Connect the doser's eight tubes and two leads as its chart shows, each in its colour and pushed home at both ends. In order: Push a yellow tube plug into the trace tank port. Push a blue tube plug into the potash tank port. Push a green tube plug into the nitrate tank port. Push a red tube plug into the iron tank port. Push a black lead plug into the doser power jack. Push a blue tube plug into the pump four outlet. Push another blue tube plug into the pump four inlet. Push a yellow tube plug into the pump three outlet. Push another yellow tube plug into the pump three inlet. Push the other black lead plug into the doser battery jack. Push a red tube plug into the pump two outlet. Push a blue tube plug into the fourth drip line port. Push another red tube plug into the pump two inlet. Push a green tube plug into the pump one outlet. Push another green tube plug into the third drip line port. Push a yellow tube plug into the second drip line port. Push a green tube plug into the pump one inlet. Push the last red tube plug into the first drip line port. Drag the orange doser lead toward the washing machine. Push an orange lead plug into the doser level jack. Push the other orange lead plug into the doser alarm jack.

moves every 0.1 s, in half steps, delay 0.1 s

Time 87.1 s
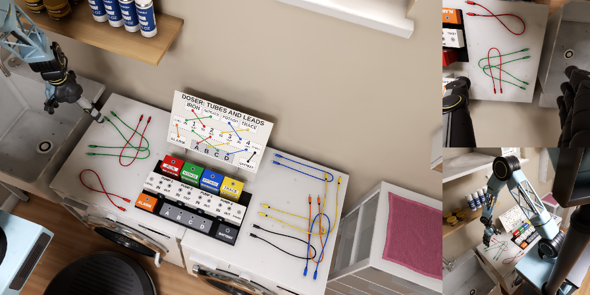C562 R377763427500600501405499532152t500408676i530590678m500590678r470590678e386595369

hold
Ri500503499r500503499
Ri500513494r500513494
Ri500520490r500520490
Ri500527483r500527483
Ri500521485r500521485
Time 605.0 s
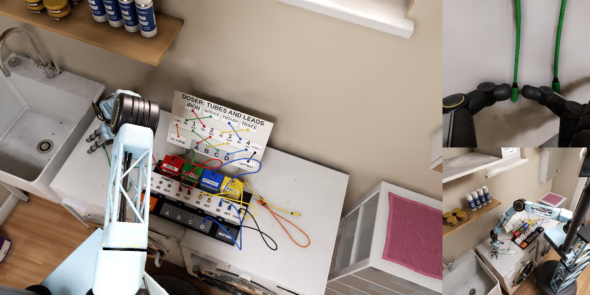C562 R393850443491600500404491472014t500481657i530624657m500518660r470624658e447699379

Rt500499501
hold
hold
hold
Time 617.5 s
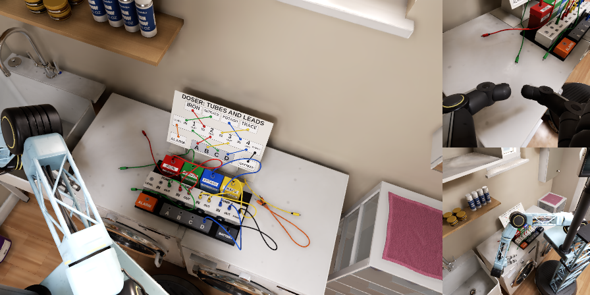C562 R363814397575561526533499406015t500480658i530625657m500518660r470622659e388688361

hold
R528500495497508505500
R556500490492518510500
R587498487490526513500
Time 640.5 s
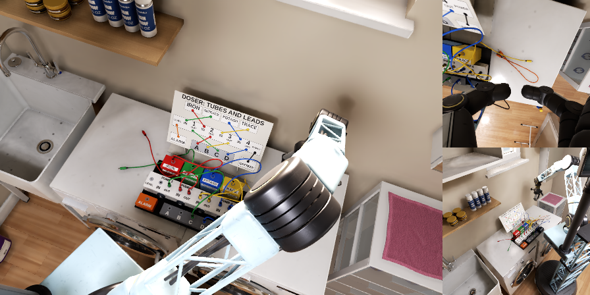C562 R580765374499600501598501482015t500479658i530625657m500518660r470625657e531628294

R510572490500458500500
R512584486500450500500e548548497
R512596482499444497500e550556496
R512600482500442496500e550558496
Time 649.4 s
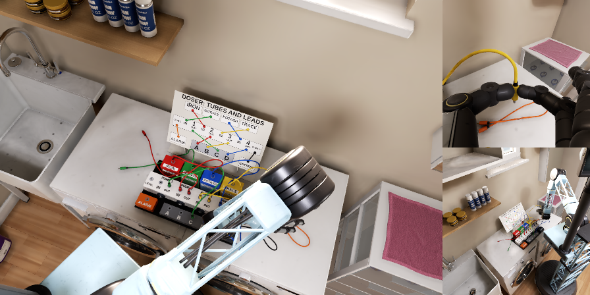C562 R563790352587527540542498409003t500485658i530595676m500511661r470595676e544666321

R479494500509498484500
R484498500506498490500
R484498500505498491500
R484496500505498491500
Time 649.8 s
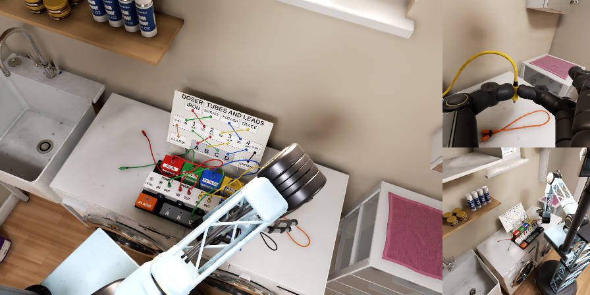C562 R559788351589515543543499410003t500485658i530595676m500511661r470595676e544672325

R485496498504498493500e494522519
R485496498504498493500e478516536
R485496498504498493500e458512555
R484496500505498491500e451510564
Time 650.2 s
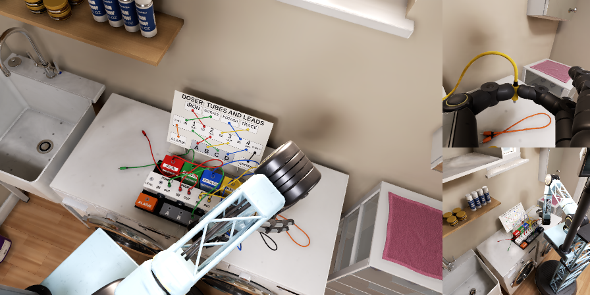C562 R556787351589510544545499411003t500485658i530595676m500511661r470595676e542675329

R485496498504498493500e435510571
R486498497504500493500e416508586
R485492498505500491500e398508592
R468490500e401512580
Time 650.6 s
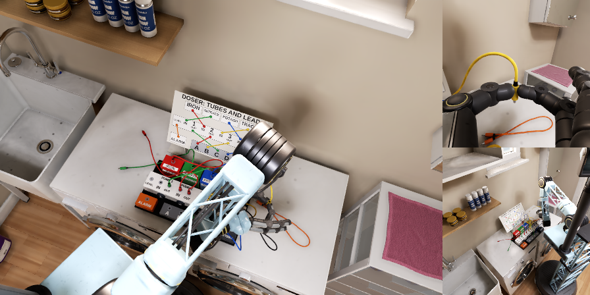C562 R553786350588505547547500412003t500485658i530595676m500511661r470595676e528677344

R444492498504502497500e400514573
R428496494e398518569
R418498496e391522565
R406498496e381524562
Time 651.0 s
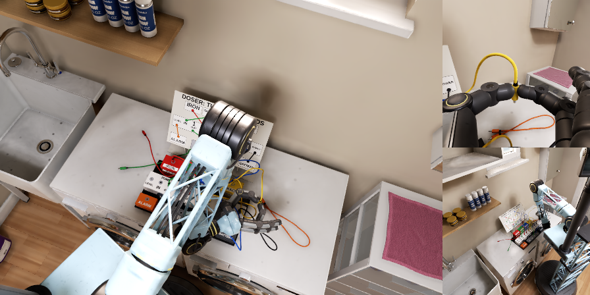C562 R543785350588502547547501412003t500485658i530595676m500511661r470595676e507680360

R398500494e378526556
R387500494e370528549
R374502492e362530542
R365512496e361536535
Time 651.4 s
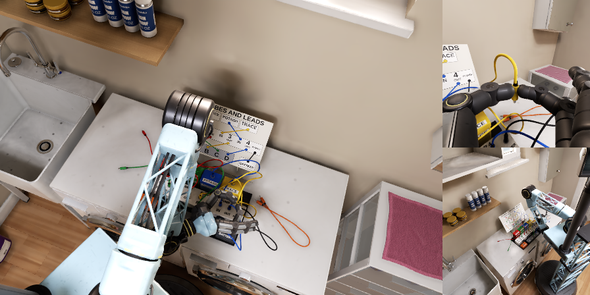C562 R522785349588502547547500412003t500485658i530595676m500511661r470595676e482685372

R365524500e368540527
R371540506e375550520
R375552511e386560512
R381566516e398566507
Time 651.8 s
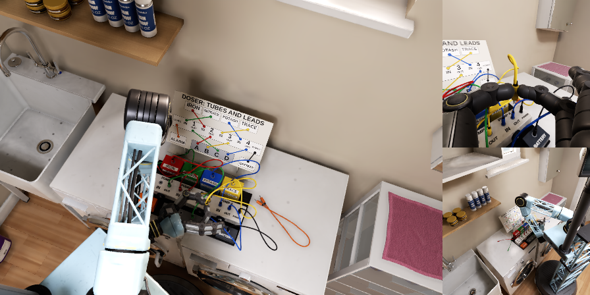C562 R495789348588502547547500412003t500485658i530595676m500511661r470595676e454693378

R393578520e405570502
R417598522e428584501
R447614525500500500500
R479618521e445596492
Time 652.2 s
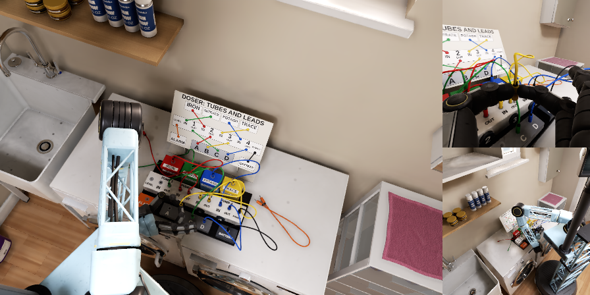C562 R472805352589501546546500411003t500485658i530595676m500511661r470595676e435708379

R499610513e409574482
R503588506e397552475
R507564504e415534476
R508540502e450520483
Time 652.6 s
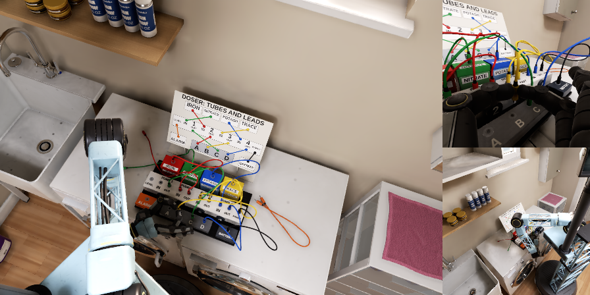C562 R470827355589500546546500411003t500485658i530595676m500511661r470595676e418725375

hold
R500502500
hold
hold
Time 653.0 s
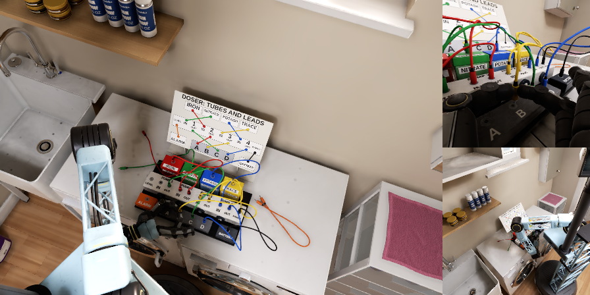C562 R471833356589501546546500411003t500485658i530595676m500511661r470595676e412728373

R502502501e492498498
R503506504e482506492
R502508505501500498500e472508489
R500508504e470508488
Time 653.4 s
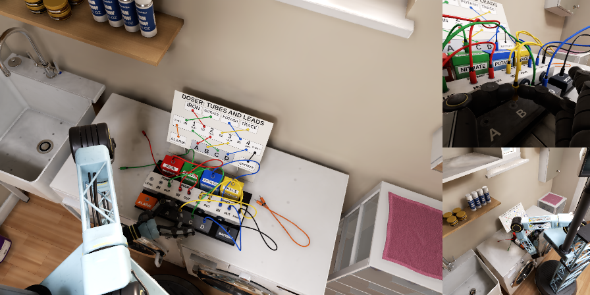C562 R471833356589501546546500411003t500485658i530595676m500511661r470595676e410728373

R501508503e474504490
R503508502e474502490
R503508502e472502489
R500510500e470504488
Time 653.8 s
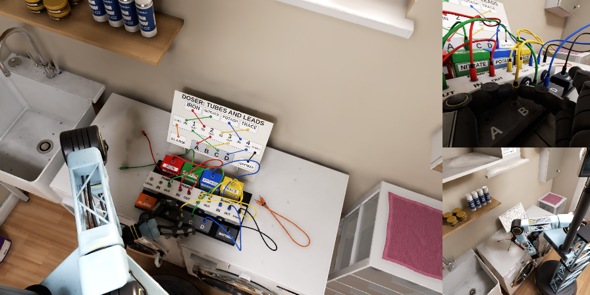C562 R472835357589500546546500411003t500485658i530595676m500511661r470595676e403730370

R498510499e478506490
R498510499e488508493
R498512499
R498512499
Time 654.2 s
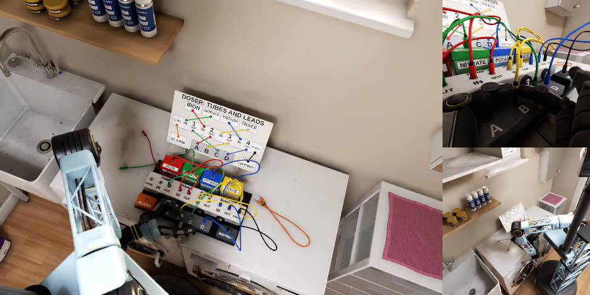C562 R472837357589500546546500411003t500485658i530595676m500511661r470595676e399730368

R500514500
R500516500
hold
R500510500
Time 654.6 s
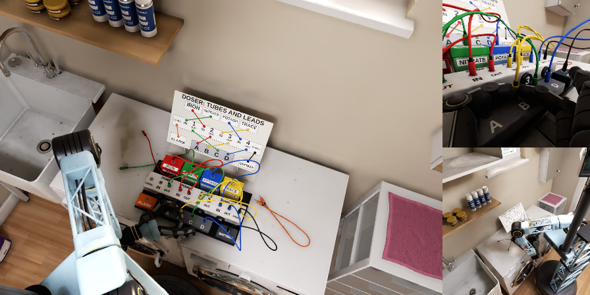C562 R472838357589500546546500411003t500485658i530595676m500511661r470595676e399732368

hold
hold
R500500500
hold
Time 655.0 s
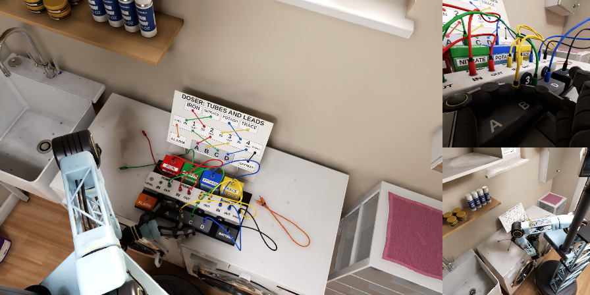C562 R471838357589500546546500411003t500485658i530595676m500511661r470595676e399732368

hold
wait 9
Rt500513492m500479486
Rt500506497m500490495
Rt500499500m500499500
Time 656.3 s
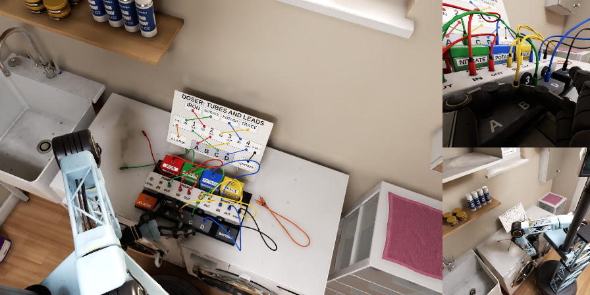C562 R471838357589501546546500411003t500485658i530595676m500511661r470595676e400732368

Rm500501500
Rt500499500
Rt500499500m500501500
Rt500497500m500503500
Rt500493500i500507497m500507500r500507497
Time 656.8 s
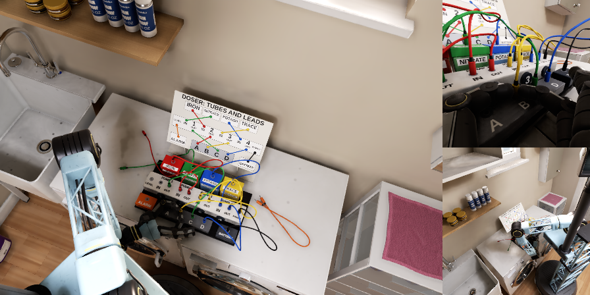C562 R471838357589501546546500411006t500484658i530595676m500513661r470595676e399732368

Rt500493499i500516492m500509499r500518490
Rt500496499i500517491m500505499r500520489
Rt500499500i500516489r500516489
Ri500513490r500512490
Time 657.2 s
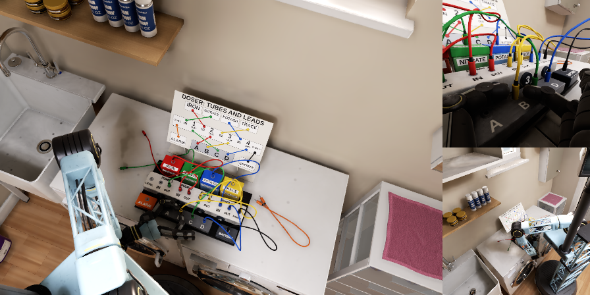C562 R471838357589501546546500411019t500478658i530611668m500520660r470613666e400732368

Ri500511491r500509493
hold
Ri500504497r500503497
R488498493i500502498r500501499
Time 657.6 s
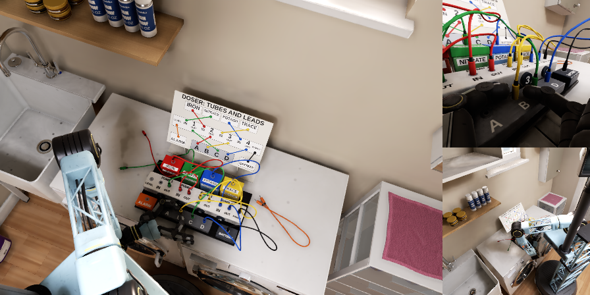C562 R471838357589501546546500411019t500478658i530623658m500520660r470624658e400732368

R471496486
R455476477502500501500
R448452474
R455432477497504505500i500503497
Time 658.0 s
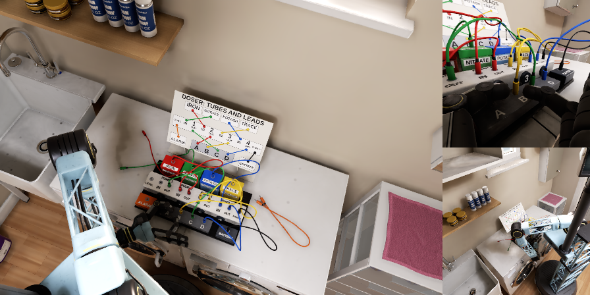C562 R465835353589501546546500411019t500478658i530620661m500520660r470625657e397730367

R468422487492508514500i500503497
R478420495491512520500i500503497
R481430510492516523500i500506494e568366522
R479444530491518525500e590374520
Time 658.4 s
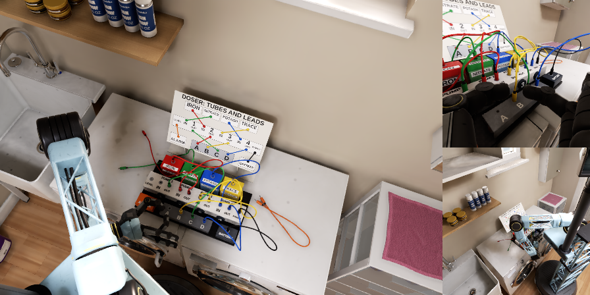C562 R458819351590513541541500409019t500478658i530618663m500520660r470625657e397709369

R481452542489518528500
R479454546489518528500t500502500m500498500
R475452550491518532500t500502499i500505495m500497499r500499501
R472454558492520535500t500501500i500506495m500499500r500499500
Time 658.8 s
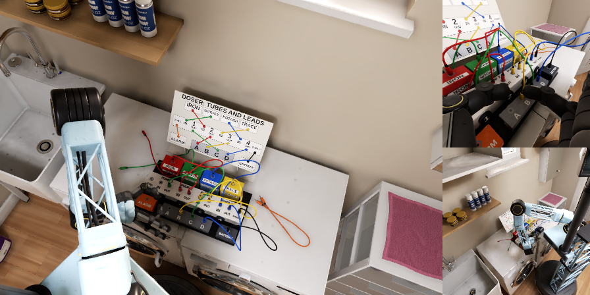C562 R453810359590534528529500404018t500479658i530619662m500519660r470625657e415681371

R472450562490522538500t500501499m500499499
R469446568492522544500t500503499i500503497m500496498r500497503
R465440575494524547500t500499500i500502498m500500501r500501499
R464436581497526551500t500501500i500500499m500498500r500499501
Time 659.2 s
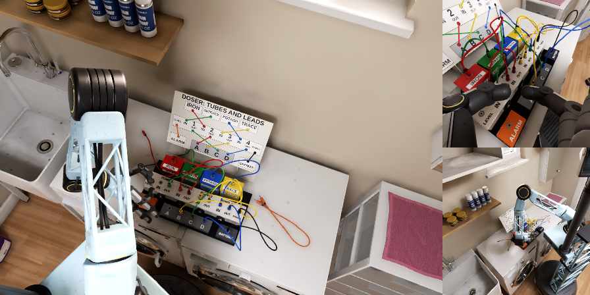C562 R446799372580559512514500401013t500480657i530623659m500517659r470623658e436656365

R465434584498528554500t500499500i500502498m500502501r500502499
R464432585499528555500
R463430587503530557500
R462430589506530558500e613466453
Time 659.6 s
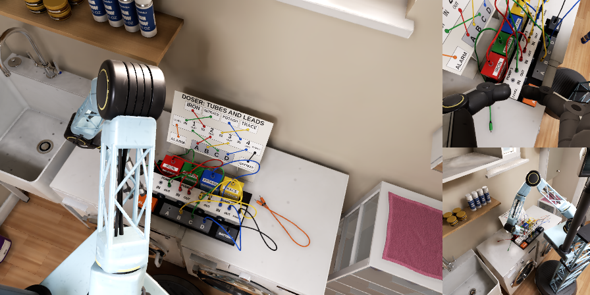C562 R438786388554584497494500400015t500480657i530625657m500518660r470625657e459638354

R465432588509530558500
R469438581512528552500
R471444573512524548500
R475454557510520540500
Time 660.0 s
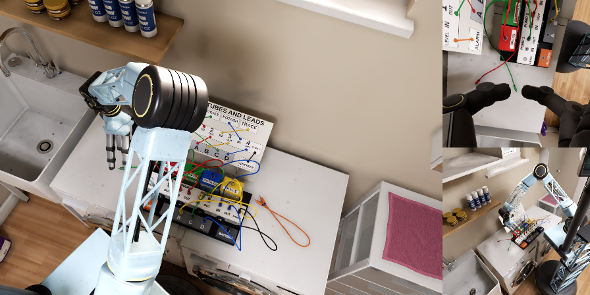C562 R429772405518598496473501404016t500479657i530625657m500518660r470625657e479633345

R483466543509516530500
R491482525506510517500
hold
R497500501
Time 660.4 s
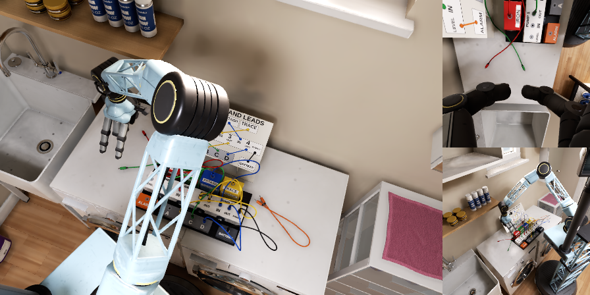C562 R426766413501600500464500407016t500479657i530625657m500518660r470625657e489633341

hold
R500504500
R494524499499494502500
R486550497499488502500
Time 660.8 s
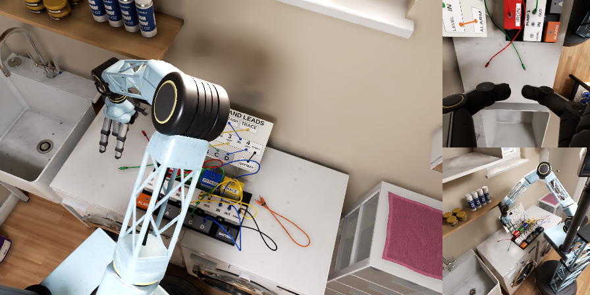C562 R426766413500600500464500407016t500479657i530625657m500518660r470625657e489633341

R480576496497484501500
R473594494496480500500
R471608495496478500500
R467614493496476500500
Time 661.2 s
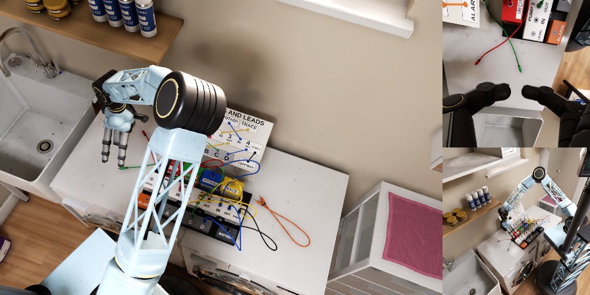C562 R421783412500600497477497403016t500479657i530625657m500518660r470625657e488643350

R467618493497476498500
R467618493497474498500
R467620493497474498500
R470620492496476500500
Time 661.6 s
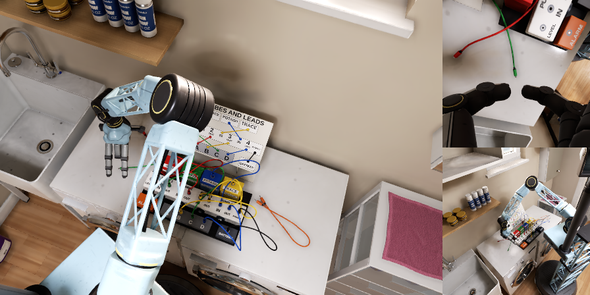C562 R414808411501600493495493400016t500479657i530625657m500518660r470625657e483660363

R476618494498478499500
R486616497498478499500
R492604498500486500500
R500588500
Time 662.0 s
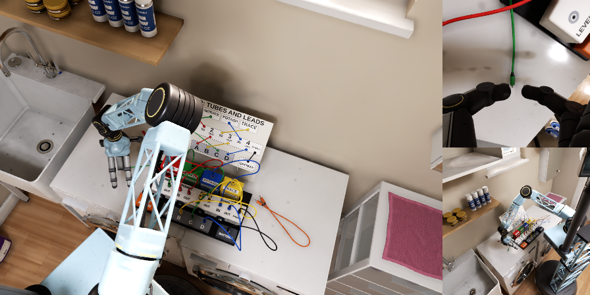C562 R409833410504599490511490401016t500479657i530625657m500518660r470625657e476680372

R503564499
R501546498
R500526500
hold
